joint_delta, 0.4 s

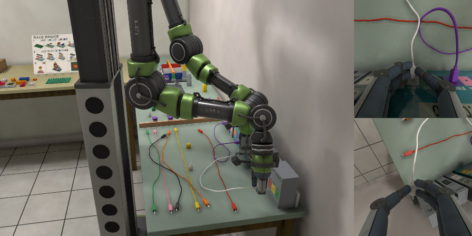R joints 14 -7 94 -24 -81 -96, 414 -312 891, 7 27 -96, 7 96 27, 7, tips 0 -12 145, 12 12 146, -12 11 146. L joints -41 18 53 -24 -99 -45, 417 -25 838, -4 -6 -100, -6 100 -5, 4, tips 0 11 144, 12 -10 147, -12 -10 147. Torso joints 816. Base. Camera 186 -1086 1508, -2 90 -44, 100 2 -2

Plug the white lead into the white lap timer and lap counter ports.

R499502497499499501493t500507498i500494498m500494498 L518524468492515488496t500485493i500513494m500513494 B500500500
